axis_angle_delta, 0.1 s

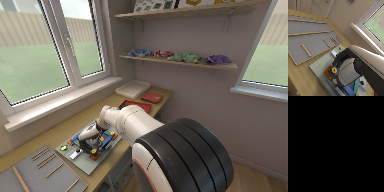R 503 33 867, 1 0 -100, 80 60 0, 37, tips 21 38 176, 34 95 178, 9 96 178, -14 57 94, -31 55 84. Base. Camera 7 95 1452, 64 -59 -49, -68 -73 0

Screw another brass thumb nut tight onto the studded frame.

position: 0.0 0.0 0.0; rotation: 0.00 0.00 1.00 17.0; gripper: 3.7; thumb: 0.0 0.0 0.0; index: 0.0 0.1 0.0; ring: 0.0 0.0 0.0; little: 0.0 0.0 0.0
base: 0.0 0.0 0.0
